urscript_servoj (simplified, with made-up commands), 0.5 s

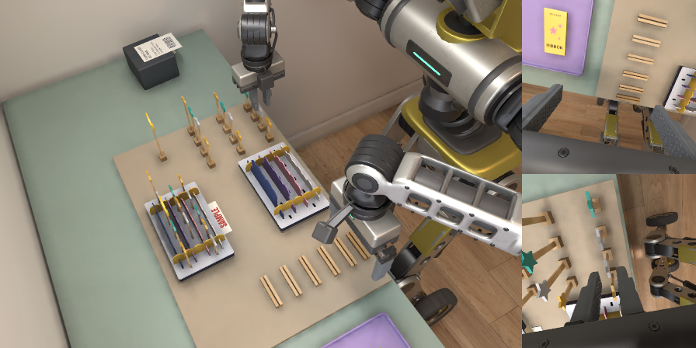R joints 120 68 -124 129 -85 78 -32, 335 -262 104, 0 0 -100, -100 1 0, 20. L joints 118 50 -102 109 -70 93 -124, 404 207 222, 0 0 -100, -2 -100 0, 110. Torso joints 379. Base. Camera 684 481 920, -24 -55 -80, -88 47 -6
right: servoj([2.0955, 1.1787, -2.1632, 2.2529, -1.4799, 1.3683, -0.5566])
right: rq_move(208)
left: servoj([2.0589, 0.8807, -1.7802, 1.9029, -1.2270, 1.6306, -2.1581])
left: rq_move(0)
set_torso([0.379])
set_base([0.000, 0.000, 0.0000])

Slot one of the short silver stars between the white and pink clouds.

right: servoj([2.0294, 1.1739, -2.1893, 2.2429, -1.5498, 1.3109, -0.5513])
left: servoj([2.0592, 0.8797, -1.7799, 1.9025, -1.2264, 1.6312, -2.1574])
set_base([0.000, 0.000, 0.0002])
